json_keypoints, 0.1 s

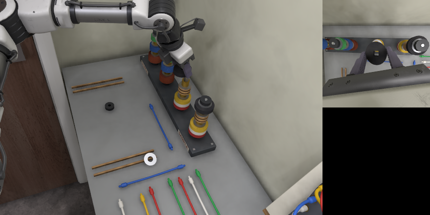R 830 -58 1023, 40 -13 -91, -30 -95 1, 52. Base. Camera 250 -369 1555, 57 36 -74, 61 -79 8
{"arm": {"points": [781.7, -41.6, 1131.7, 840.8, -23.3, 1022.8, 819.4, -91.7, 1023.3]}, "base": [0.0, 0.0, 0.000]}

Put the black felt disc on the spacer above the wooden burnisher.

{"arm": {"points": [797.8, -47.1, 1128.8, 856.8, -30.1, 1020.1, 836.2, -96.0, 1020.5]}, "base": [0.1, 0.0, 0.000]}
